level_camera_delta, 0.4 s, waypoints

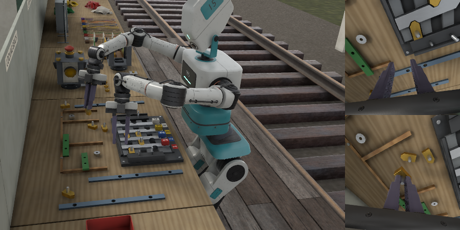R -349 831 1714, -12 96 -27, 92 1 -38, 11. L -161 850 1436, 1 92 -38, 100 -1 2, 38. Base. Camera 953, 3 44 90, 100 -7 0

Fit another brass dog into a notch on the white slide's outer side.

R594500521500510499489 L418499379489529502500 B500500500
